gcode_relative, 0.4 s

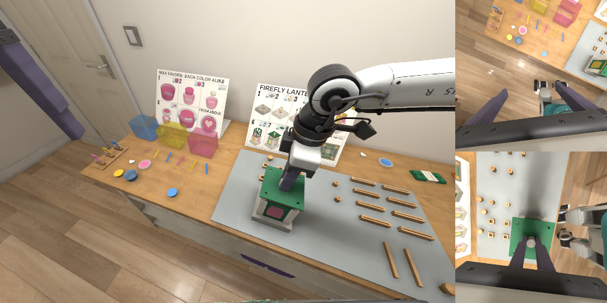R 377 -171 184, 0 0 -100, -92 38 0, 22. L 331 290 403, 0 0 -100, 18 -98 0, 128. Base. Camera 151 -3 543, 70 -3 -72, -4 -100 0

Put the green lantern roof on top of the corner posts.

T1 G91 G1 X-0.7 Y-0.8 Z-8.5 A-0.5 B0.5 C0.5 S13.5
